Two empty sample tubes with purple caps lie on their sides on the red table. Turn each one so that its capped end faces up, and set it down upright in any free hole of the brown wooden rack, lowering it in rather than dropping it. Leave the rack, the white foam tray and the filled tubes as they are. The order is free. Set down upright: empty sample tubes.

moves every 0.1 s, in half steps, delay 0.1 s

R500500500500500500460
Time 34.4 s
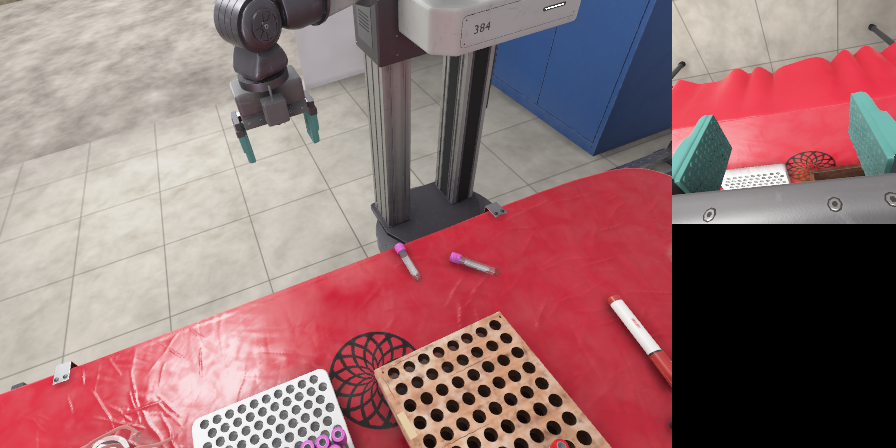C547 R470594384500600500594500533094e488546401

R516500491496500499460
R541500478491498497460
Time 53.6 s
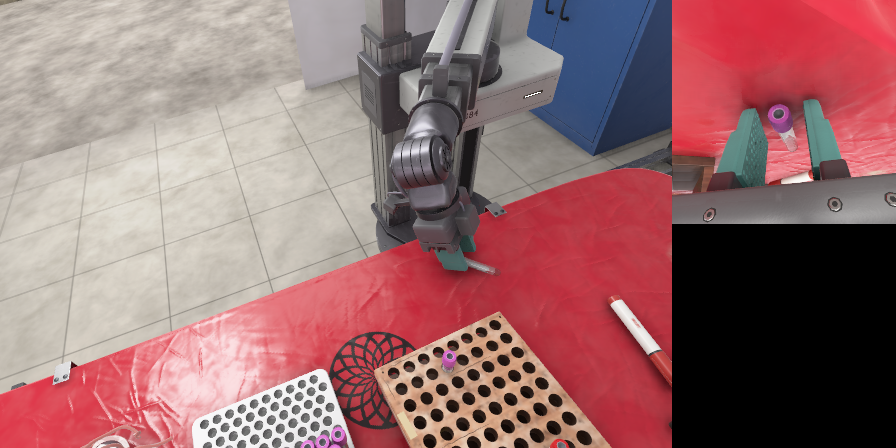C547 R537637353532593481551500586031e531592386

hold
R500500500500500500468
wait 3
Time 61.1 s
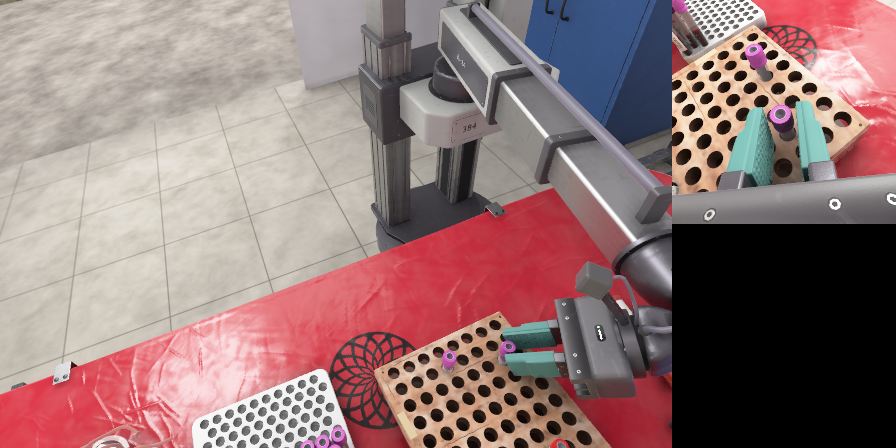C547 R539620304410540517518499598030e580601321

hold
hold
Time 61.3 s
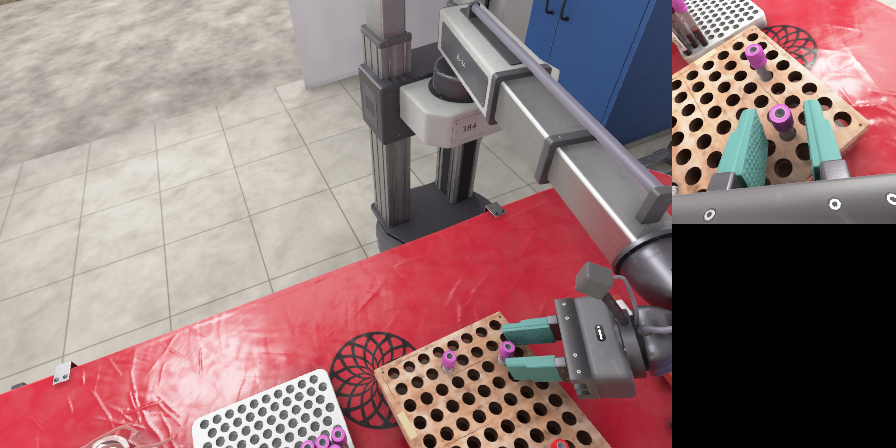C547 R539620304410540517518499598031e580601321

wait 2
R500496500
R500484500e500486500
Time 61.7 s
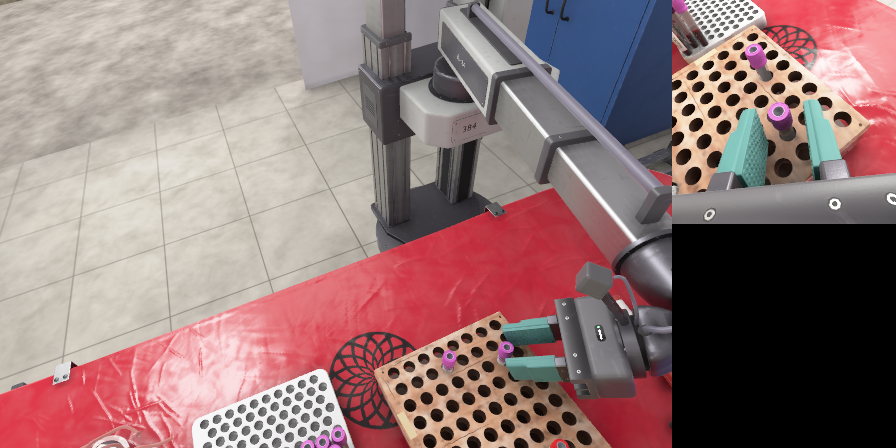C547 R539620304410540517518499598031e580601321

R500468500e500468500
R500450500e502456499
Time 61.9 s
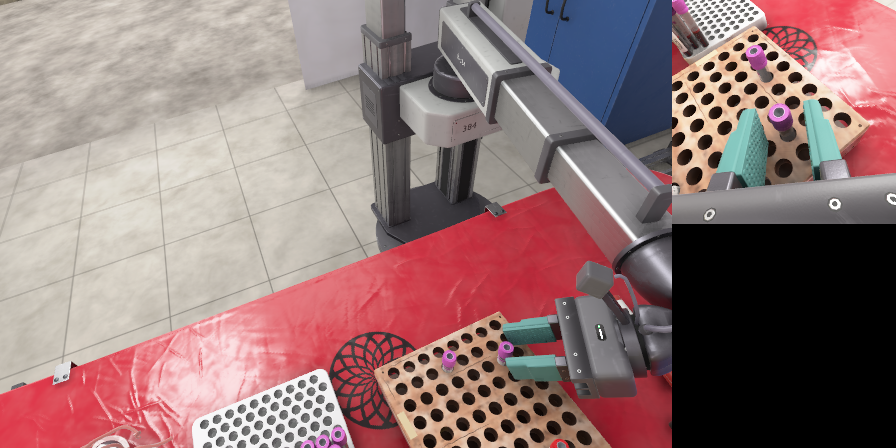C547 R539619304410540517518499598031e581598321

R500438500e502450499
R500436500e502450499
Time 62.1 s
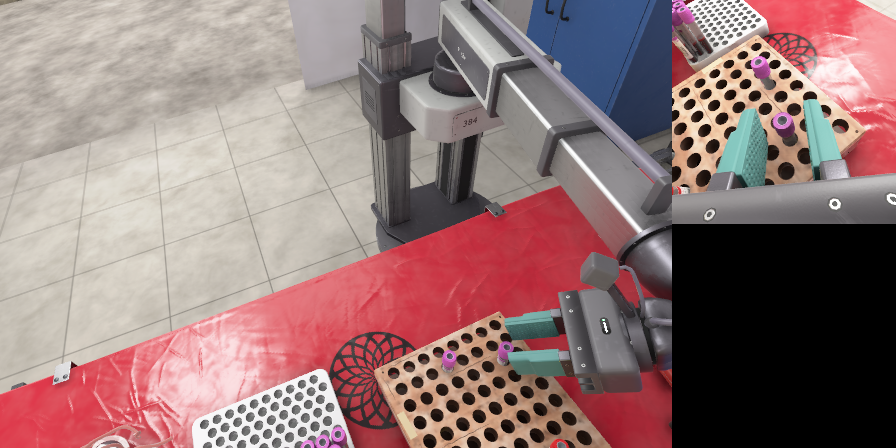C547 R539614304410540517518499598031e581593321

R500440500e502450499
R500442500e500450500
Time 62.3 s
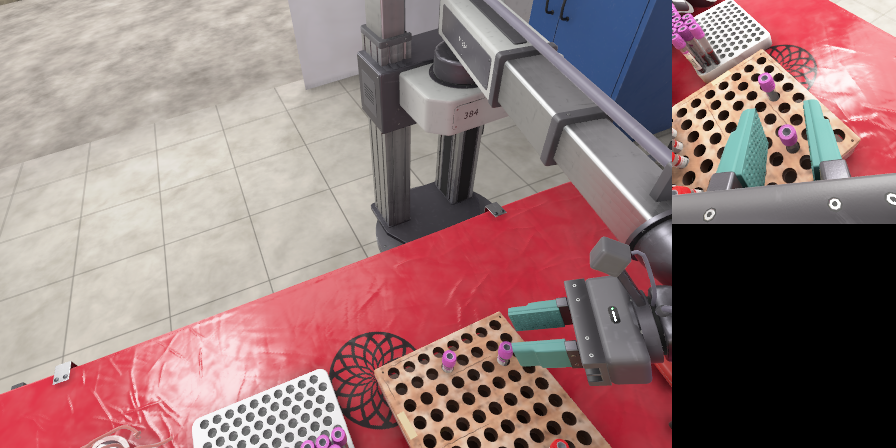C547 R539608304409539517518499598031e581588321

R500444500e500450500
R500452500e498450501
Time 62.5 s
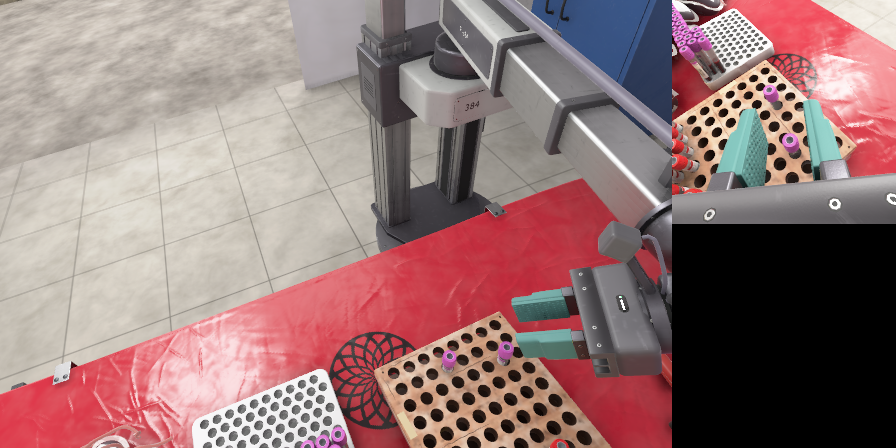C547 R539603304409539517518499598031e581583321

R500468500e498462501
hold
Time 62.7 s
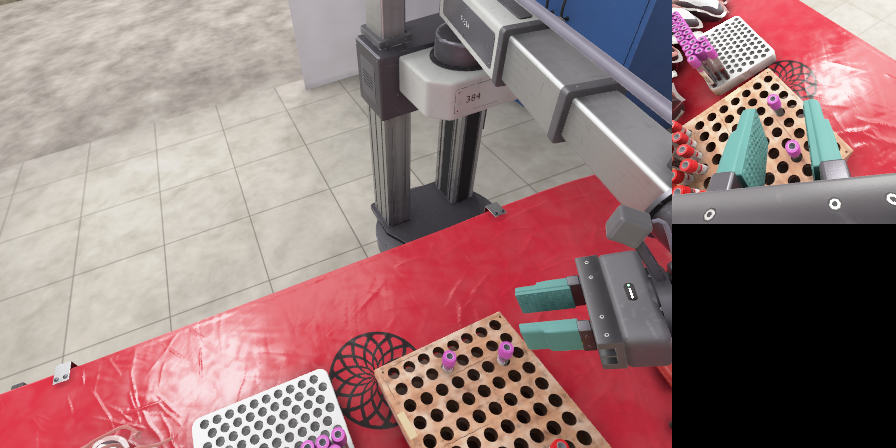C547 R539599304410540517518499598031e581579321

hold
hold
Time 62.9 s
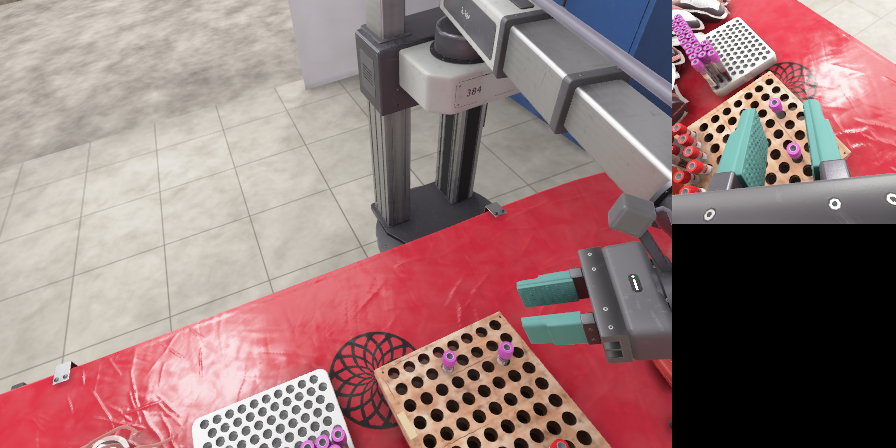C547 R539598304410540517518499598031e580578321

hold
hold
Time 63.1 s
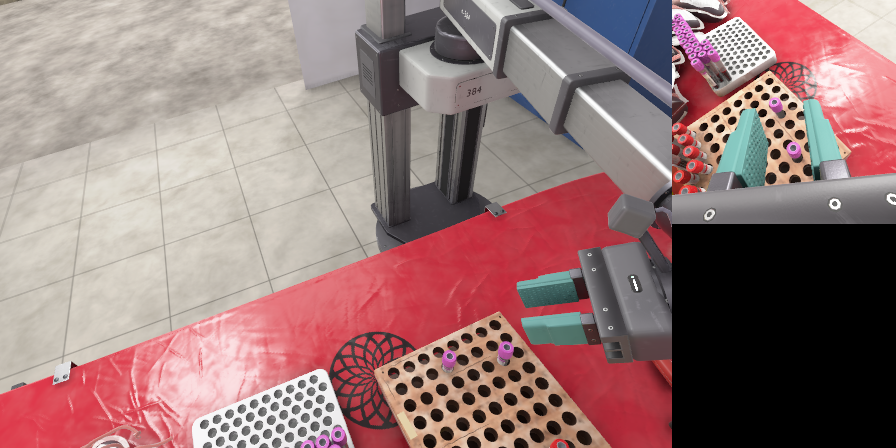C547 R539598304410540517518499598031e580578321

hold
hold
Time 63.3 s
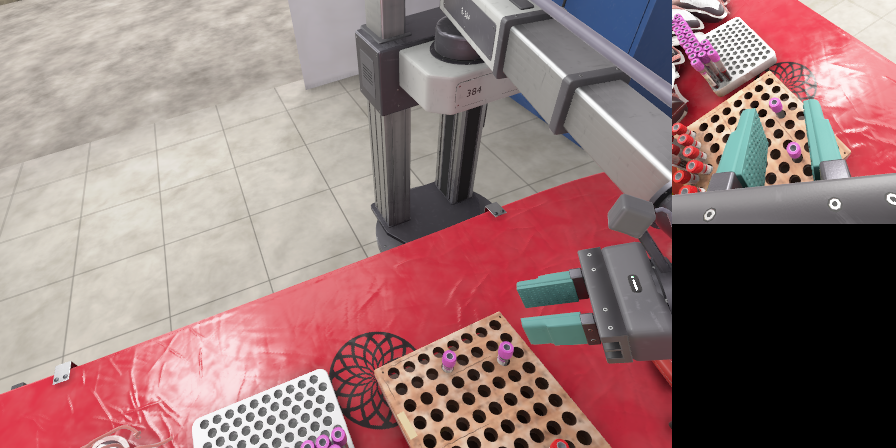C547 R539598304410540517518499598031e580578321

hold
hold
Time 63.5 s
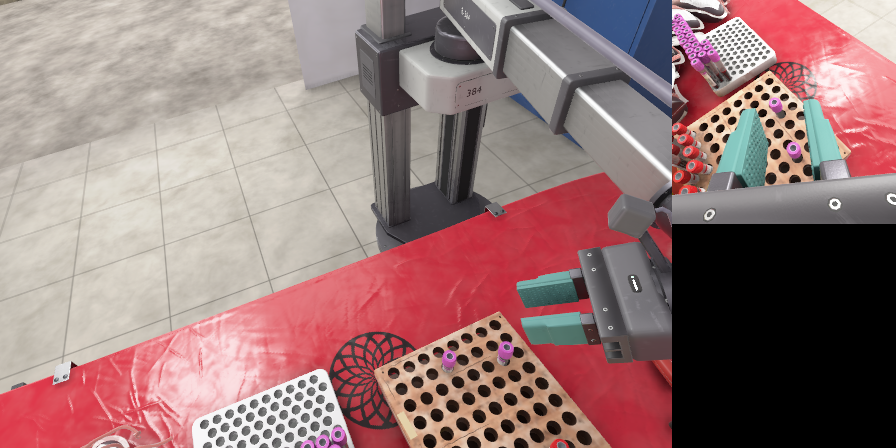C547 R539598304410540517518499598031e580578321

hold
hold
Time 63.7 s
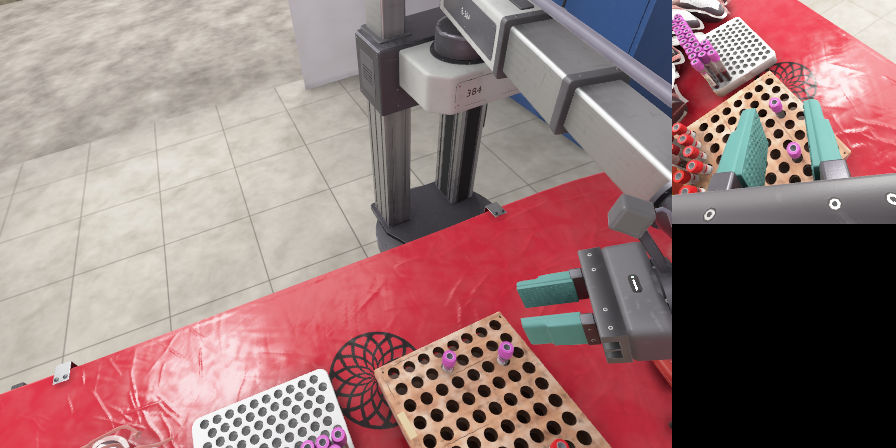C547 R539598304410540517518499598031e580578321

done
